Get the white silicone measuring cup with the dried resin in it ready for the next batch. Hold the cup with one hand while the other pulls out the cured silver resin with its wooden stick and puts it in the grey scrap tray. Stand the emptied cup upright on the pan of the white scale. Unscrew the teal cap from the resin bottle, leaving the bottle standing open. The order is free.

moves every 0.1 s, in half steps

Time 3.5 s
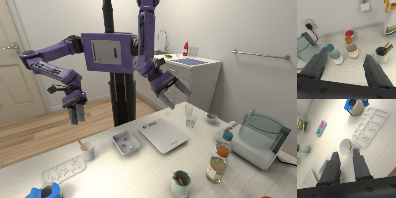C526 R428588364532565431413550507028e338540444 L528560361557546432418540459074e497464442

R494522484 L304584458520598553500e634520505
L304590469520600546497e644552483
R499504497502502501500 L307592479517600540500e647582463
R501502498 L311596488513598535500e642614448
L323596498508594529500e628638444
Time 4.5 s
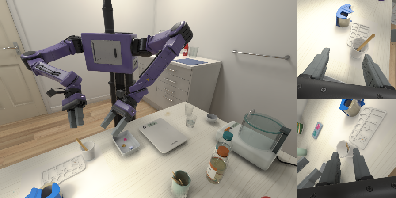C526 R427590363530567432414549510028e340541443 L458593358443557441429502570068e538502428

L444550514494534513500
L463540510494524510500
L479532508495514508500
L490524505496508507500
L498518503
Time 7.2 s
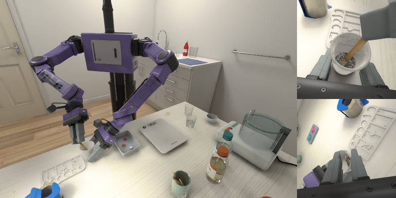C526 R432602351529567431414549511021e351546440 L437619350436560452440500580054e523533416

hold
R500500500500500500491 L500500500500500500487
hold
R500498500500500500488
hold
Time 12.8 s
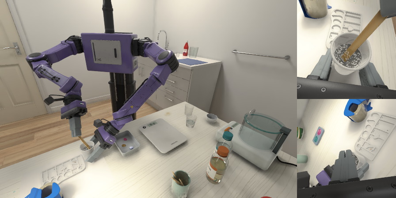C526 R432593351529567431414549512001e350542439 L437619350435560452441500580052e523533416

R499474502
R499448502
R502430501
R502424501
R500430500
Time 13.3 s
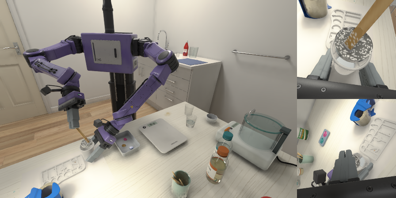C526 R432582351529567431414549512001e348537438 L437619350435560452441500580052e524533416

R500446500
R498462499 L500500500500500500490
R500478500
R500488500 L500500500500500500497
hold
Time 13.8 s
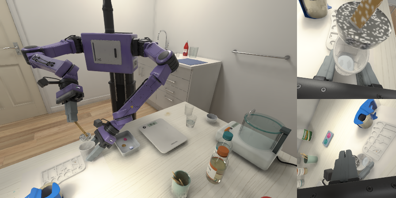C526 R432575351529567431414549512001e348532438 L437619350435560452441500580040e524533416

hold
R500498500
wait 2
R499498502 L502494501
R497496501 L503486502
R494492501 L511470505
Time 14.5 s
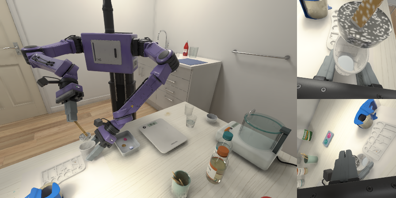C526 R432575351529567431414549512001e348532438 L437618350436560452441500580040e524532416

R493490503 L520456510
R493486503 L539446518
R493484503 L557444527500498500500
R501488506 L578452533502490501500
R511494512 L593462540502482501500e560434540
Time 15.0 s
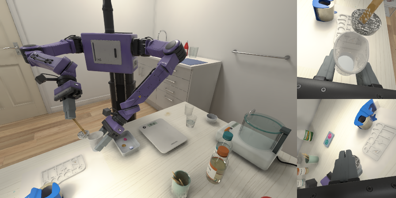C526 R431572352529567431414549512001e346531438 L448608354437560450438500579040e532522420

R532506520 L602476541500474500500e552438541
R553516529 L602486541500466500500e542440539
R570524535 L605496541501458498500e537452538
R580528539 L607502540501452498500e537462538
R586530540 L610504539501452498500e536472540
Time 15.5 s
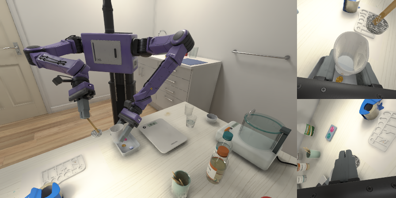C526 R443576358529567431414549511001e352532436 L469605363452560436420500560040e542511428

R586532543 L607504540500452500500e538480541
R588534544 L606504539500452500500
R586534543 L603502540500452500500
R583538541 L606502542501452498500
R576542537 L610504544501450498500
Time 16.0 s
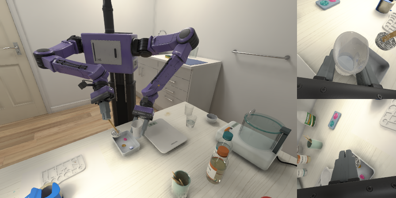C526 R460583366529567431414549512001e365535434 L490606371475560424405500531040e550508437

R565548532 L608504543501452498500
R551556528 L605506543500454500500
R538560522 L602510541498458499500e532506547
R527562517 L597518541498464499500
R518554509 L586526536499474497500
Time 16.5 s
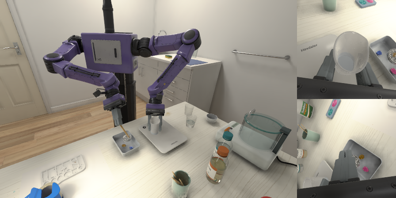C526 R469594371529567431414549512001e375541434 L509607378497560420400500504040e558509448

R510546506 L571532531501484498500
R507532504 L552532523
R503520502 L534530517500496500500
L520524510
R499504502500500500525 L510516506
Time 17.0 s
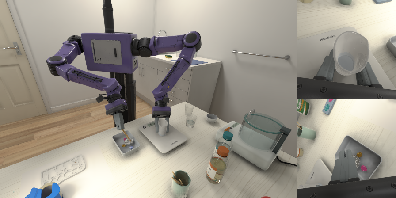C526 R471601371529567431414549512001e377545435 L520614383503560420400500497040e561512452

hold
hold
hold
L500500500500500500536
hold
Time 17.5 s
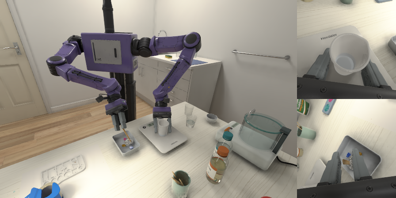C526 R471601372529567431414549512026e377545435 L520614383503560420400500497075e561513453

hold
hold
hold
hold
R497492505 L498488499
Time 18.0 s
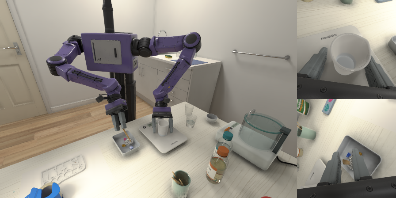C526 R471601372529567431414549512026e377545435 L520614383503560420400500497076e561513453

R494484513 L498472499
R488470526 L498448499
R482458536501502498500e468482494 L500426500
R476442542506506499500 L510408495498496499500e456386495
R469432542510510499504 L525402490497490498500e439376495
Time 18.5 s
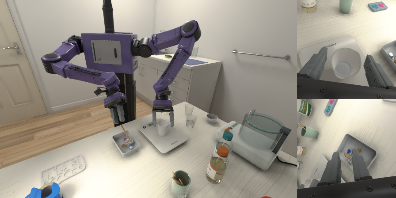C526 R468593377528567432414550514026e372542434 L521602383503560420400500496076e556499451

R463426536519518500500 L549414479490480496500e433392486
R459428526526524500500 L570434469487472494500e444426483
R458428518532530499503 L586458458484466495500e468468484
R458428514534532498505 L598474451483462494500e491500485
R456428513536534499500 L609490448483460494500e506524483
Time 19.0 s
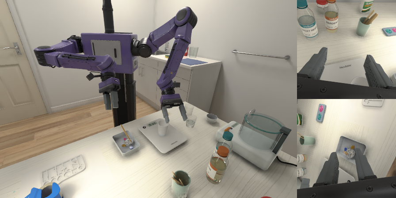C526 R460580382519578440419547534035e368532433 L534591376519553417402502478076e547486448

R455426514536534499503 L617502447483460494500e516540482
R455426514536534499500 L621514444483460494500e522556481
R455426514536534499503 L623524445483462494500e525568480
R455424514536536499500 L613530449484466495500e523570482
R457422515537536498500 L601530458486472496500e520566484
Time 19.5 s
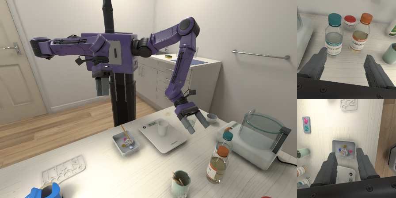C526 R450563385506591459432534566041e367521433 L560594364545541421413501451076e551497445

R456420517537536498500 L577524469490478496500
R456422517537536498505 L554518478494486498500
R459428516534532498500 L531510489497492498500
R465436513532528499500
R475450510524522499500 L506502499
